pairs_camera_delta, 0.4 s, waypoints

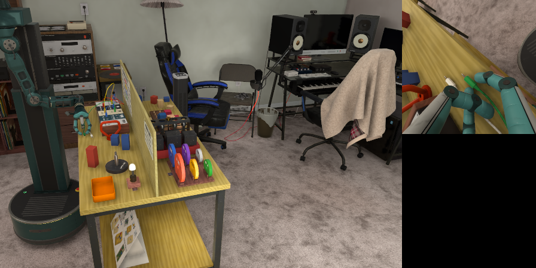R -737 -11 2105, 21 96 -15, -33 22 92, 30, tips 0 29 106, 18 10 152, -18 10 152. Base. Camera 1792, 3 -89 -45

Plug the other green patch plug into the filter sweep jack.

position x=+1 y=+2 z=+1 rotation rx=+0.1 ry=-0.1 rz=+0.0 grip=-10 thumb thumb_x=+0 thumb_y=+0 thumb_z=+0 index index_x=-7 index_y=-4 index_z=+1 middle middle_x=+7 middle_y=-4 middle_z=+1 | base forward=+0 left=+0 turn_left=+0.0
